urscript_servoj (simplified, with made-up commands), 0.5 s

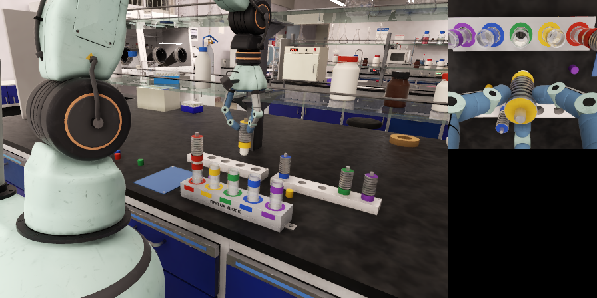R joints 11 2 119 2 50 -72, 361 -71 1025, 1 0 -100, 52 86 1, 25, tips 0 -22 145, 17 10 144, -17 10 144. Torso joints 260. Base. Camera -284 -437 1205, 79 53 -31, 56 -83 2
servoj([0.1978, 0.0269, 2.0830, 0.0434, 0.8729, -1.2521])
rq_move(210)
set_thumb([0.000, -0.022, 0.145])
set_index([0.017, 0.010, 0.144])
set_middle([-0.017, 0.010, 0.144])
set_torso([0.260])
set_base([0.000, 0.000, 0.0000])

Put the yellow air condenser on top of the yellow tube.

servoj([0.0591, -0.0886, 2.2657, 0.0225, 0.8092, -1.1036])
rq_move(236)
set_thumb([0.000, -0.005, 0.137])
set_index([-0.003, -0.002, 0.132])
set_middle([0.004, -0.002, 0.131])
